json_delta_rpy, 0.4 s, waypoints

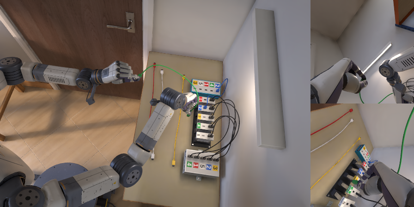R 715 -425 985, -4 -59 -81, 92 30 -27, 0, tips 16 40 124, 17 50 125, 6 45 63, -10 43 56, -22 42 51. L 626 -189 1178, 58 -78 -23, -3 26 -97, 0, tips 15 -37 124, 16 -56 126, 7 -45 62, -10 -44 56, -22 -42 51. Base. Camera 263 -493 2000, 35 20 -91, 57 -82 4

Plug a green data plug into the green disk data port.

{"right": {"position": {"x": 1.3, "y": -8.5, "z": 4.6}, "rotation": {"roll": 0.5, "pitch": 0.1, "yaw": 2.0}, "thumb": {"thumb_x": -0.1, "thumb_y": 9.1, "thumb_z": -3.0}, "index": {"index_x": 1.8, "index_y": -8.8, "index_z": -2.9}, "middle": {"middle_x": 0.0, "middle_y": 0.0, "middle_z": -0.1}, "ring": {"ring_x": -0.3, "ring_y": 0.4, "ring_z": 0.4}, "little": {"little_x": 0.3, "little_y": 0.0, "little_z": 0.0}}, "left": {"position": {"x": 5.9, "y": 1.5, "z": -2.3}, "rotation": {"roll": 1.0, "pitch": 0.2, "yaw": 0.5}, "thumb": {"thumb_x": 0.6, "thumb_y": -10.1, "thumb_z": -3.0}, "index": {"index_x": 2.1, "index_y": 12.0, "index_z": -4.1}, "middle": {"middle_x": 0.0, "middle_y": 0.0, "middle_z": -0.1}, "ring": {"ring_x": -0.1, "ring_y": 0.4, "ring_z": -0.1}, "little": {"little_x": 0.3, "little_y": 0.0, "little_z": 0.0}}, "base": {"forward": 0.1, "left": -0.1, "turn_left": 0.0}}
